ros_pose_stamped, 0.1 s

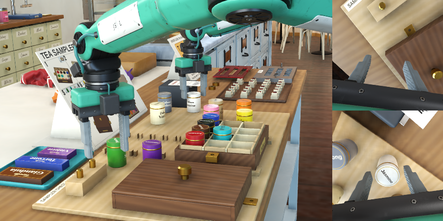R 662 -370 70, 0 0 -100, -71 -71 0, 61. L 641 348 130, 0 -1 -100, -70 -71 1, 63. Base. Camera 231 1196 451, 31 -92 -26, -95 -31 -3
right_pose: {position: {x: 0.6624, y: -0.3702, z: 0.0704}, orientation: {x: -0.924, y: 0.382, z: 0.000, w: 0.001}}
right_gripper: {position: 0.0614}
left_pose: {position: {x: 0.6411, y: 0.3484, z: 0.1296}, orientation: {x: 0.925, y: -0.380, z: 0.002, w: 0.004}}
left_gripper: {position: 0.0628}
base: {forward: 0.0000, left: 0.0000, turn_left: 0.000}

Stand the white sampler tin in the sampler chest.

right_pose: {position: {x: 0.6624, y: -0.3700, z: 0.0664}, orientation: {x: -0.924, y: 0.383, z: 0.000, w: 0.001}}
left_pose: {position: {x: 0.6409, y: 0.3485, z: 0.1297}, orientation: {x: 0.925, y: -0.380, z: 0.002, w: 0.004}}
base: {forward: -0.0002, left: 0.0000, turn_left: 0.000}
